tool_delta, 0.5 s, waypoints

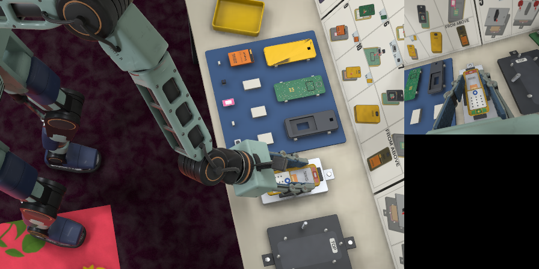R 152 1329 408, 69 71 14, 20 0 -98, 41. Camera 2194, -4 94 35, 100 4 0

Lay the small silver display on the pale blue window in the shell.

R514483491500501500514
